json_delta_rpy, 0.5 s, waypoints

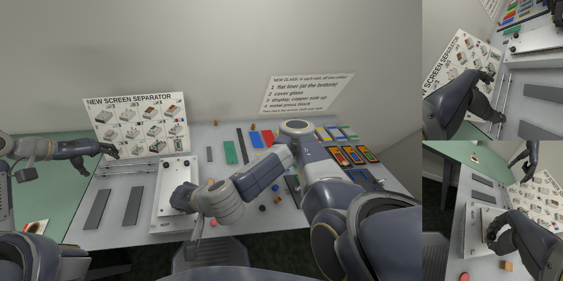R 228 65 113, -1 0 -100, 50 86 0, 15, tips 11 32 124, 25 59 125, 6 65 125, -10 42 56, -22 42 51. L 393 360 172, 0 0 -100, -65 76 0, 86, tips 15 4 125, 23 -97 126, 7 -97 125, -10 -40 66, -22 -39 60. Base. Head -6 52. Camera 107 -6 622, 62 -6 -78, -10 -99 0

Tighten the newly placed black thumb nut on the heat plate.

{"right": {"position": {"x": 2.7, "y": -0.4, "z": 15.9}, "rotation": {"roll": -0.2, "pitch": -0.1, "yaw": -0.3}, "grip": 0.27, "thumb": {"thumb_x": -0.2, "thumb_y": -6.2, "thumb_z": -0.3}, "index": {"index_x": -0.3, "index_y": 7.7, "index_z": -0.4}, "middle": {"middle_x": 0.9, "middle_y": 5.7, "middle_z": -0.2}, "ring": {"ring_x": -0.3, "ring_y": -0.2, "ring_z": 0.1}, "little": {"little_x": 0.4, "little_y": 0.0, "little_z": -0.1}}, "left": {"position": {"x": 0.6, "y": -0.1, "z": -0.2}, "thumb": {"thumb_x": 0.1, "thumb_y": -0.1, "thumb_z": 0.0}, "index": {"index_x": 0.0, "index_y": -0.1, "index_z": 0.0}, "middle": {"middle_x": 0.1, "middle_y": 0.7, "middle_z": -0.1}, "ring": {"ring_x": 0.0, "ring_y": 0.0, "ring_z": 0.1}, "little": {"little_x": 0.2, "little_y": 0.0, "little_z": 0.1}}}
